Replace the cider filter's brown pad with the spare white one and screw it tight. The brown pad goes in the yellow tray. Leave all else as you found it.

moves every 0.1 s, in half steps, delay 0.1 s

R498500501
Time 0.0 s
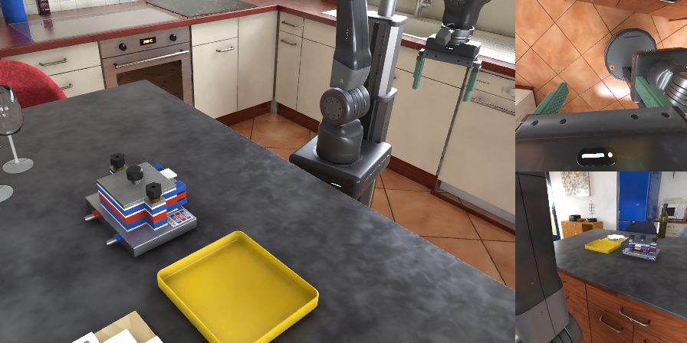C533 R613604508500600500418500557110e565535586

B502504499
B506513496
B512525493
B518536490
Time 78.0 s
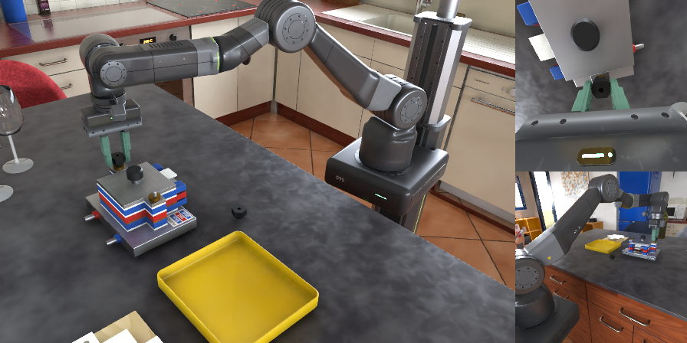C533 R427632462500600500422500437029e515560489

R503494501500384500500
R503494501500384500500
R503492501500384500500
R503492501500414500500
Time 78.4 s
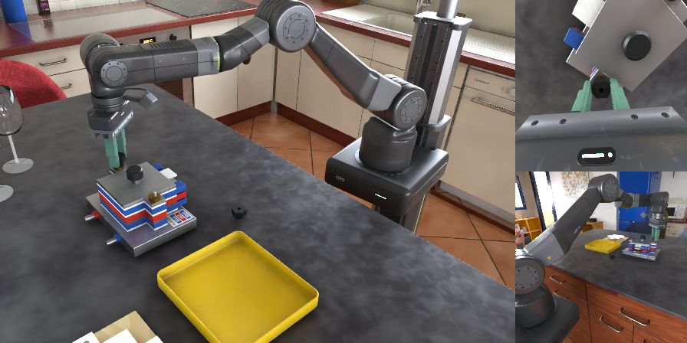C533 R427632462500600500498500400029e515560489

R503492501500460500500
hold
hold
R503498501500500500500
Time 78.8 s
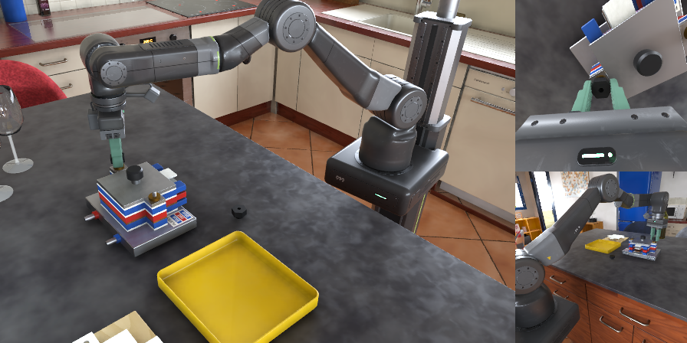C533 R427632462500600500527500404029e515560489

hold
hold
hold
R503498501500500500500
hold
hold
hold
R503498501500500500514
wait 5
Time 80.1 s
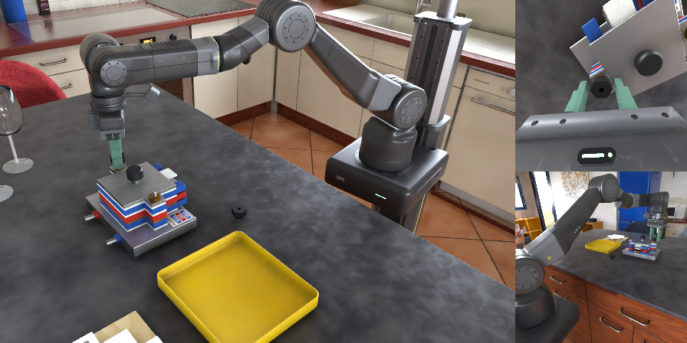C533 R427632462500600500527500404043e515560489

R504498500500502500500
R504496500500536500500
R503494501500582500500
R503494501500608500500
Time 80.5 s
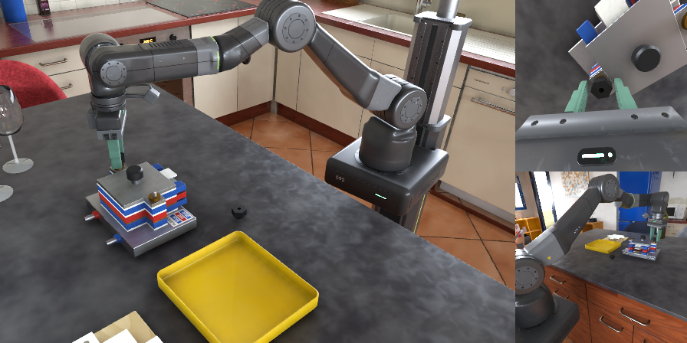C533 R427632462500600500508500400043e515560489

R503496501500616500500
R503498501500618500500
R503498501500616500500
R504500500500616500500
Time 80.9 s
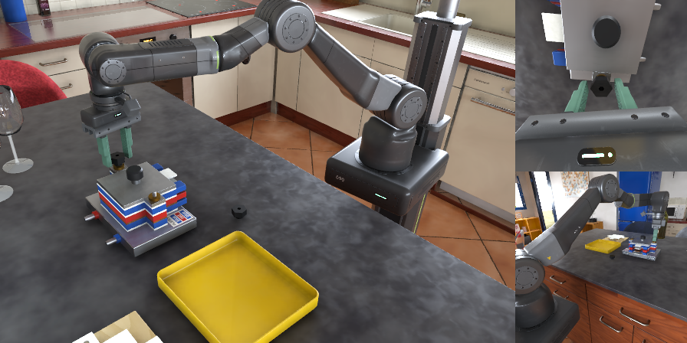C533 R427631462500600500429500430043e515560489

R504498500500616500500
R504498500500616500500
R503498501500616500500
R503498501500616500500
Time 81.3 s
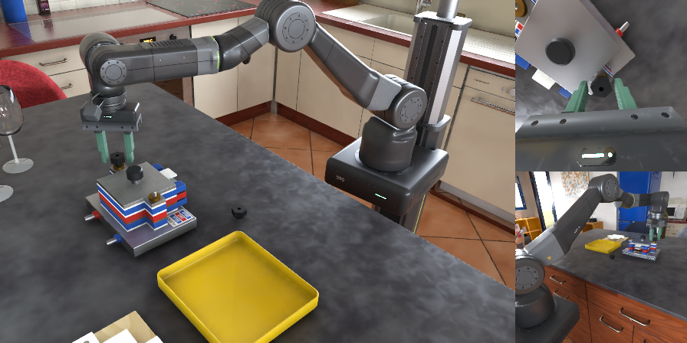C533 R427631462500600500400500509043e515560489

R503498501500616500500
R503498501500616500500
R503498501500616500500
R504498500500618500500
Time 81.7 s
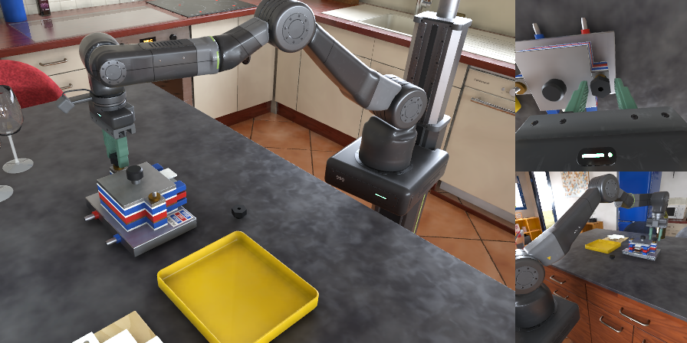C533 R427631462500600500442500582043e515560489

R504498500500618500500
R503498501500616500500
R503498501500616500500
R503500501500616500500
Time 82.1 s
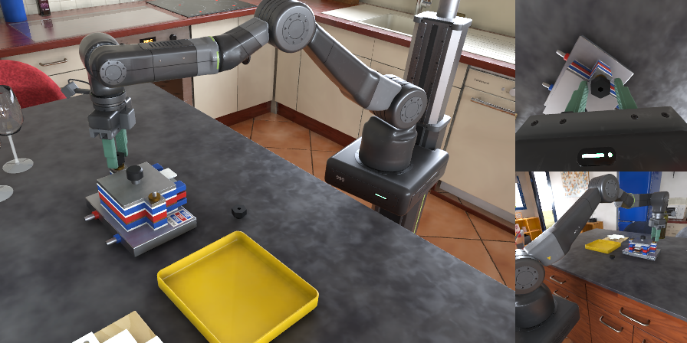C533 R427631462500600500526500597043e515560489

R504498498500616500500
R504498498498616501500
R503498501498616501500
R504498503500616500500
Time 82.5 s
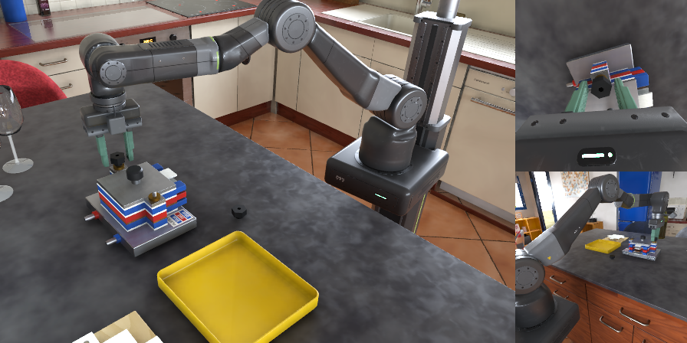C533 R427632462500600500591500542043e515560489

R503498501500614500460
R502498499500582500460
R503498501500536500460
R503498501500508500466
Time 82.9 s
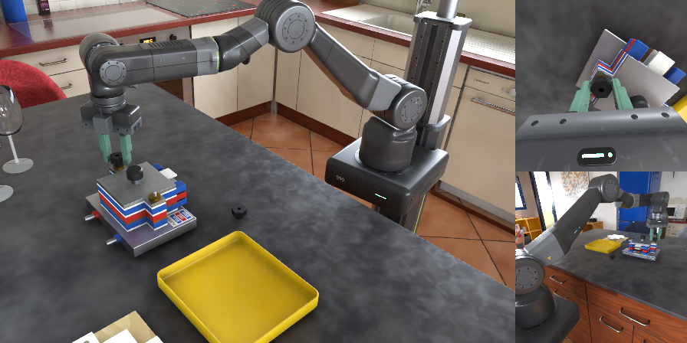C533 R427632462500600500597500475029e515560489

R503498501500498500500
R503498501501464502500
R503498501501418502500
R503498501500392500500
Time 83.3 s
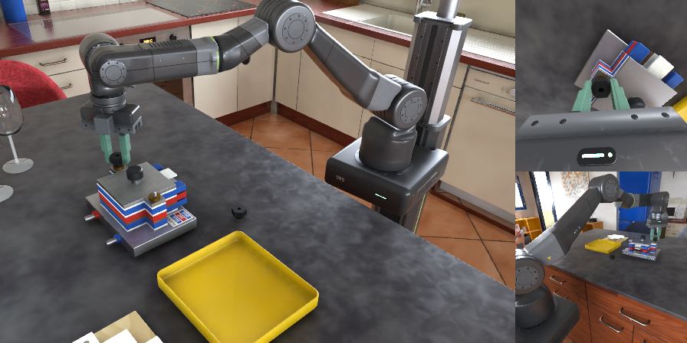C533 R427632462500600500600500493029e515560489

R503498501500384500500
R503498501500384500500
R503498501500384500500
R503496501500384500500
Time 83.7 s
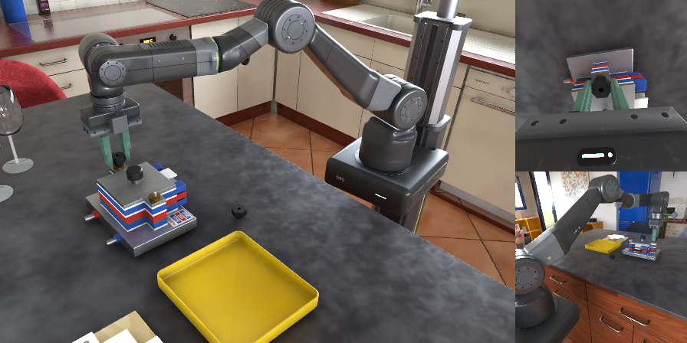C533 R427632462501600500571500571029e515561489

R504496500500384500500
R504496500500382500500
R503496501500382500500
R504496503500384500500
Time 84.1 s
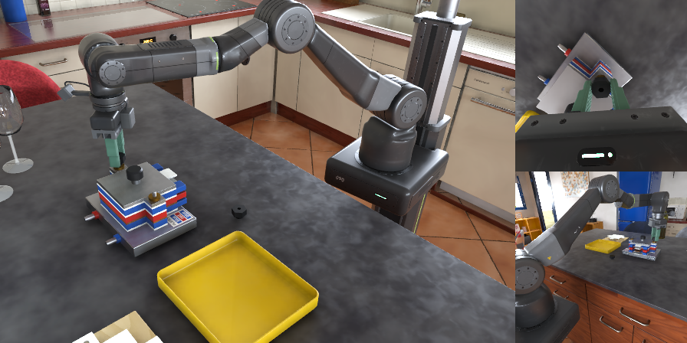C533 R427632462501600500491500600029e515561489

R504496503500384500500
R504496503500384500500
R504496503500384500500
R504496503500384500500
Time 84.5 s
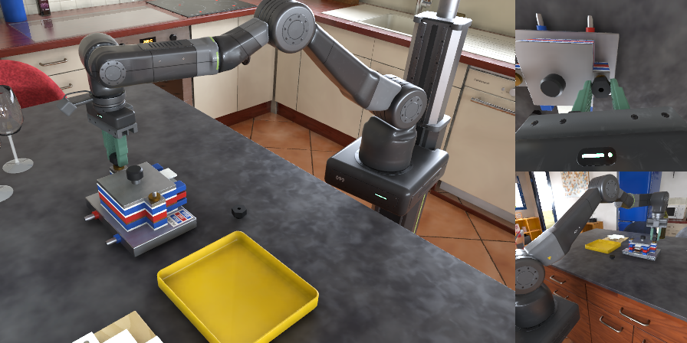C533 R427632462500600500418500557029e515561489

R504494503500384500500
R504494503500384500500
R503494501500382500500
R503494501500382500500
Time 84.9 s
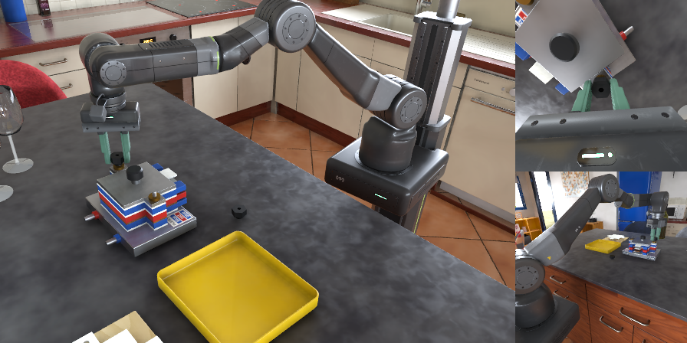C533 R427631462500600500403500474029e515560489

R503494501500384500500
R504494503500384500500
R504494503500384500500
R503494501500384500500
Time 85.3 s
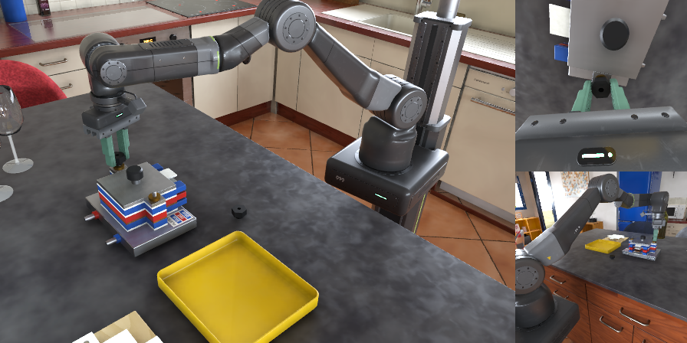C533 R427631462500600500458500409029e515560489

R503494501500384500500
R503494501500418500500
R503494501500464500500
hold
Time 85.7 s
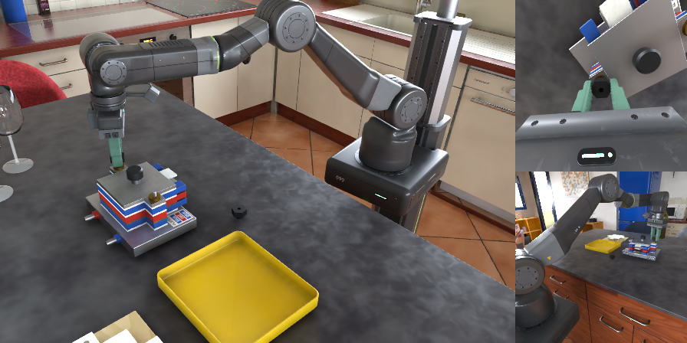C533 R427631462500600500525500403029e515560489

hold
R503498501
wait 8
R503498501500500500514
hold
hold
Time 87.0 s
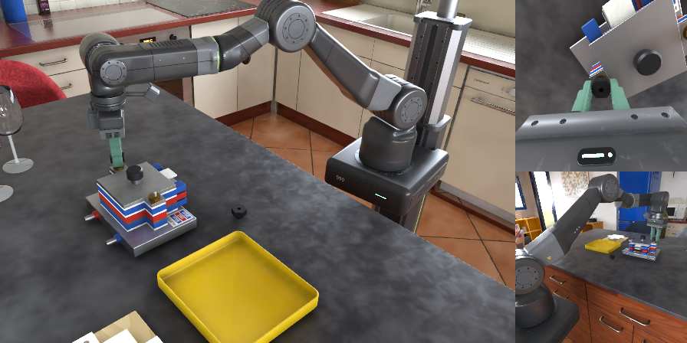C533 R427631462500600500526500404029e515560489

hold
R504498500500518500500
R504496500500564500500
R503494501500600500500
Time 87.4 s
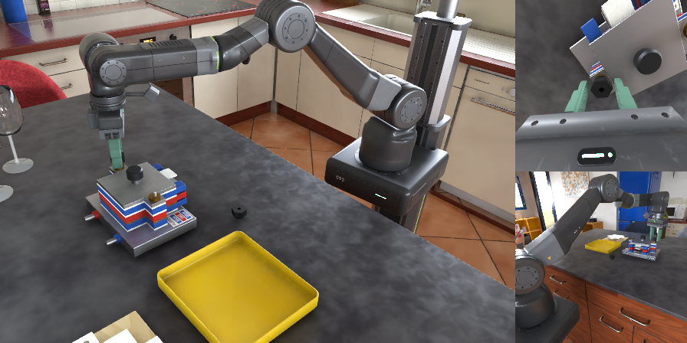C533 R427631462500600500521500402043e515560489

R503494501500614500500
R503498501500616500500
R504498500500616500500
R504498500500616500500
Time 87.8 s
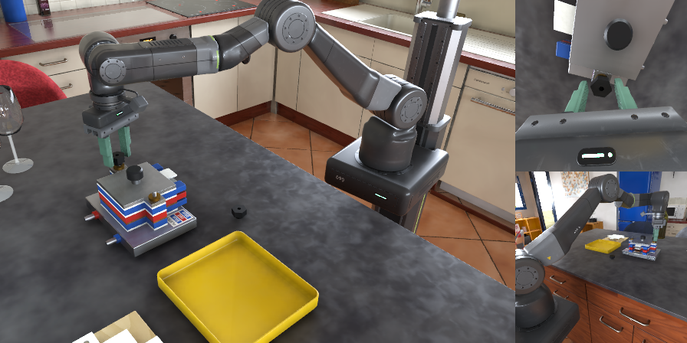C533 R427631462500600500444500417043e515560489

R503498501500616500500
R503498501500616500500
R503498501500618500500
R504498500500618500500
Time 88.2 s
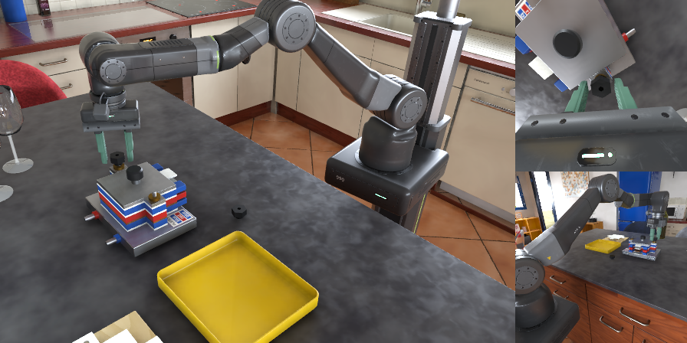C533 R427631462500600500401500489043e515560489

R504498500500616500500
R503498501500616500500
R503498501500616500500
R503500501500616500500
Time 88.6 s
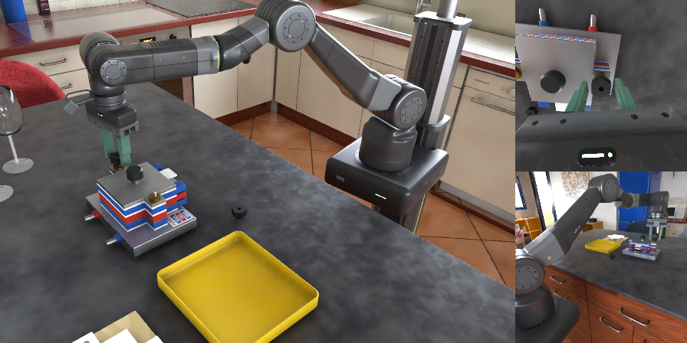C533 R427631462500600500428500569043e515560489

R504498500500616500500
R504498500500616500500
R503498501500616500500
R503500501500616500500
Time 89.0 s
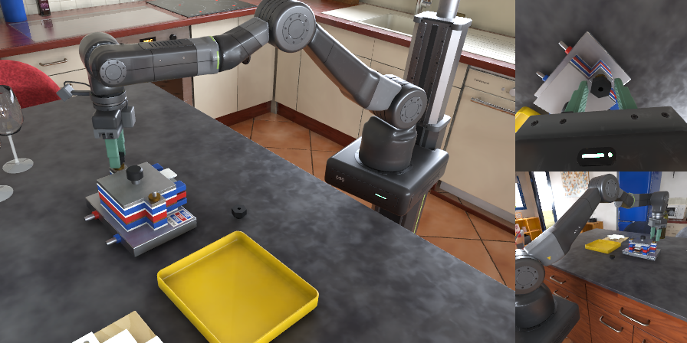C533 R427631462500600500507500600043e515560489

R503498501498616501500
R504498500498616501500
R503498501500616500500
R502498499500616500500
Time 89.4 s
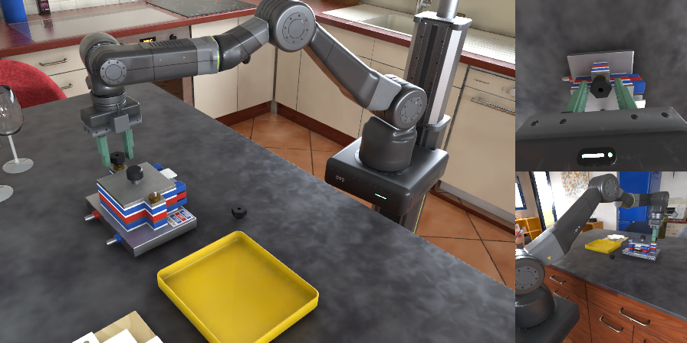C533 R427631462500600500581500559043e515560489

R502498499500616500500
R504498500500598500460
R503498501500554500460
R503498501500516500460
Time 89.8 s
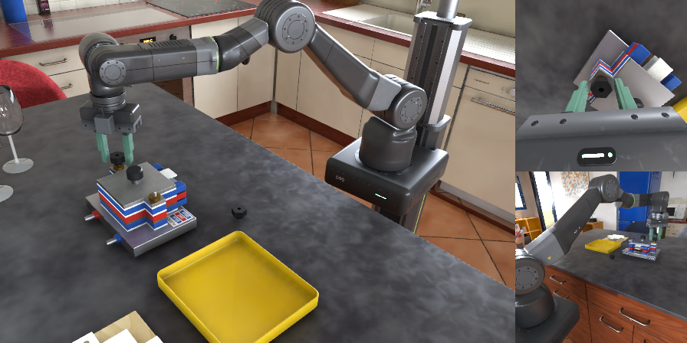C533 R427631462500600500598500481043e515561489

R503498501500502500460
hold
hold
R503498501501482502500
